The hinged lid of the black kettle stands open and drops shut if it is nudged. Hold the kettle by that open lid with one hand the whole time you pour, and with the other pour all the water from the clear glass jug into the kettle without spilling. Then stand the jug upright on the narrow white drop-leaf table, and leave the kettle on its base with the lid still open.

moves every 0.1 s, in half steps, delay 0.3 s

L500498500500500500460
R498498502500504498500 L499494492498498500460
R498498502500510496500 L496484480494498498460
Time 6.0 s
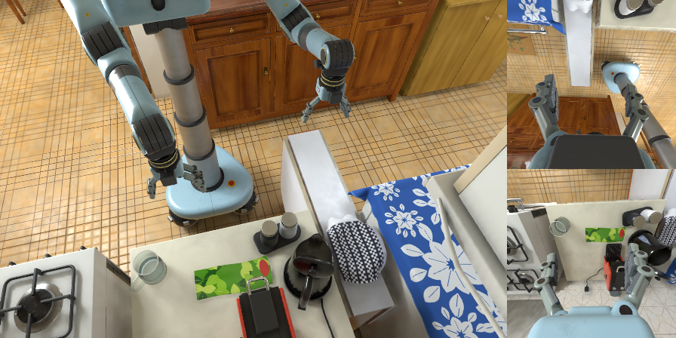C557 R446689359500600500597500523104e406632429 L547697428500600500403500478104e529668501

R496498502503520490500 L491470459490494495460
R496496498505532486500 L487454439484490495467
R494496500506542480500 L482440420481486492500
R496494500506546478500 L481432412479484492500
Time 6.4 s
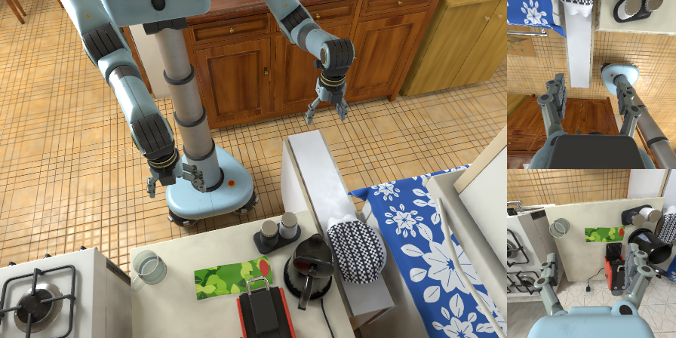C557 R446689360503600500599497516104e405634429 L547695424501600496403500476068e528667497

R494496500506548478500 L481426414479484492500
R494494498506548476500 L480424418479482492500
R494494500504548476500 L480426422479482492500
R490492499504548476500 L478426426481480492500
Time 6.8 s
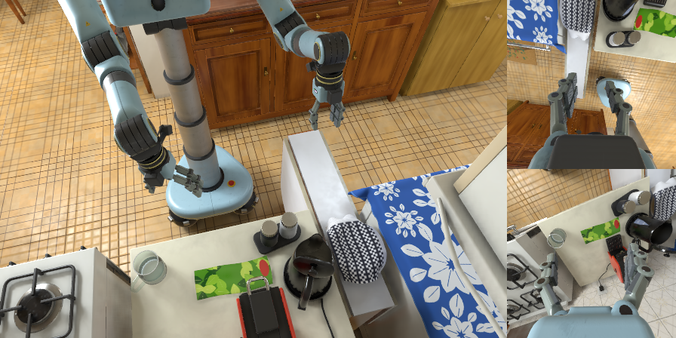C557 R445688359518598500597483484104e401641431 L543681407507598483406501466050e522665484

R490492499504548476500 L477428430482480495500
R488492499504548476500 L479428434482480495500
R486492499504548476500 L479430440482480495500
R486490499504548474500 L478432444485480493500
